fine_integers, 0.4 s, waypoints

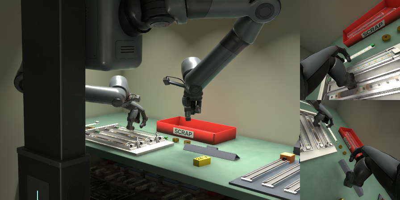R 413 -110 995, 0 0 -100, 87 49 0, 19, tips 17 22 107, 26 71 109, 6 44 74, -13 40 67. L 467 198 901, 3 -1 -100, -98 -17 -3, 24, tips 17 -17 108, 26 -71 110, 6 -45 64, -14 -43 57. Base. Camera -890 -1034 1331, 75 64 -16, 65 -76 2
41271,-10953,99536,15813,27145,-72,1943,1737,2157,10734,2622,7145,10879,560,4355,7444,-1308,3992,6659,46737,19789,90082,-23985,20138,-459,2396,1678,-1720,10750,2612,-7072,10961,560,-4461,6357,-1359,-4316,5650,0,0,0

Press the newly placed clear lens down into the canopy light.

41309,-10953,99519,15815,27145,-74,1943,1728,2152,10734,2652,7177,10901,560,4338,7378,-1324,4006,6642,48891,19827,90096,-22302,20669,-1737,2007,1681,-2103,10772,2594,-7125,10958,560,-4403,7369,-1338,-4079,6526,4,0,-6
